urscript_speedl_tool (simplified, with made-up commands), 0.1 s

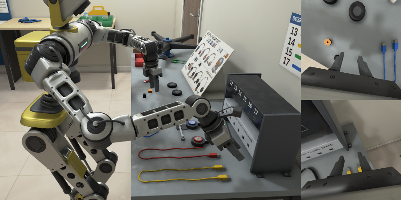R 281 517 661, 67 74 -5, -7 0 -100, 42. L 29 547 1203, 13 99 6, 46 -1 -89, 42. Base. Camera 616, 1 46 89, 100 -1 0

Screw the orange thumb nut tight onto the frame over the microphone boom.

right: speedl(in_tool([0.000, 0.000, 0.000, 0.00, 0.00, 0.00]), a=5)
right: rq_move(158)
left: speedl(in_tool([0.040, -0.207, 0.021, 0.04, -0.27, -0.22]), a=5)
left: rq_move(157)
set_base([0.000, 0.000, 0.00])
